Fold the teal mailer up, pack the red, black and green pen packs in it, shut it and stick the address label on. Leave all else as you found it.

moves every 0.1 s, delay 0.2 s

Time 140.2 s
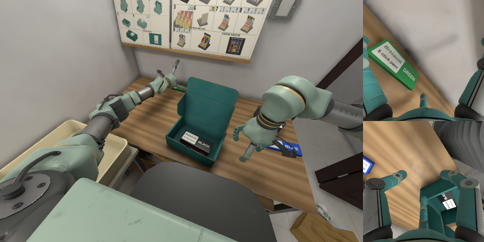C549 R562603304500600500400500505078t500453647i541523647m460524647e624554275 L493611444539531587512405528142t500609627i593446630m407446631e433583333 E518549

L505507513504499499500e532508502
L506511516505499498500e541508503
L506512513504499498500e541503503
L502510507e532499503
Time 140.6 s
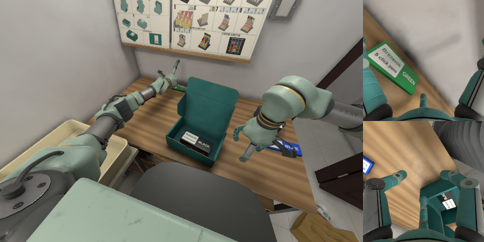C549 R562603304500600500400500505078t500453647i541523647m460524647e624554275 L494612448539528588511404525142t500610627i595445629m407446631e438584333 E518549

L501508501
L499505498501500500500
hold
hold
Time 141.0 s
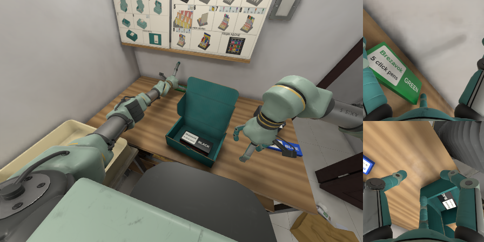C549 R562603304500600500400500505078t500453647i541523647m460524647e624554275 L495617451539525589510403523142t500610627i595445629m407446631e448585334 E518549

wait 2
Lt500491507i492505506m505503503
Lt500487510i489507508
L500498495m505503503
Li496502502m505503504
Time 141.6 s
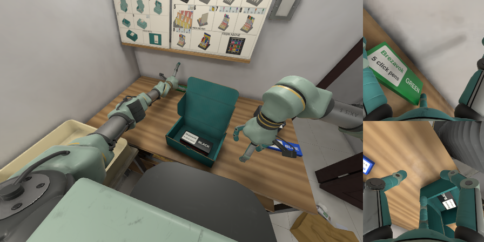C549 R562603304500600500400500505078t500453647i541523647m460524647e624554275 L494618452539524589510403522142t500608628i594446630m408447631e450584334 E518549

Lt500500499i498501501m501501501
L500498496t500498501i495503503m505503503
Lt500494503i490506506m509505505
Lt500490505i485508508m513507507
